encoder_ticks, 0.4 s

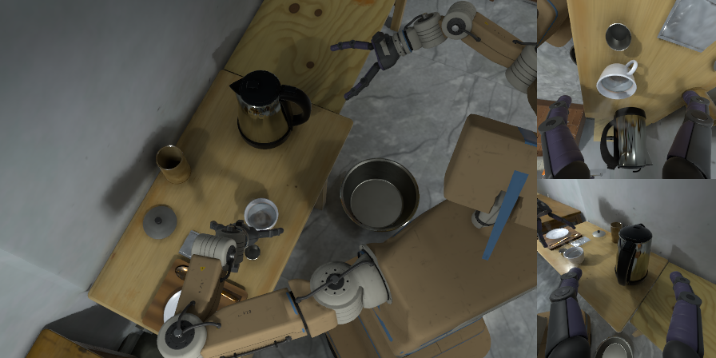R joints 72 21 -59 62 -53 17 137, 557 -18 269, 22 88 -42, 97 -24 0, 126, tips 0 -74 146, 0 74 147. L joints 77 88 -96 130 -47 -15 1, 327 372 129, 38 -25 -89, 53 85 -1, 126, tips 0 88 138, 0 -87 139. Torso joints 479. Base. Camera -113 408 1513, 36 -10 -93, -42 -90 -7
2862,2289,1373,2751,1449,2247,3612,126,0,-74,146,0,74,147,2925,3049,958,3522,1516,1880,2056,126,0,88,138,0,-87,139,479,0,0,2048

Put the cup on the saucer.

2860,2289,1373,2754,1450,2245,3612,126,0,-74,146,0,74,147,2973,2954,924,3515,1510,1856,2083,126,0,88,138,0,-88,138,479,0,0,2048
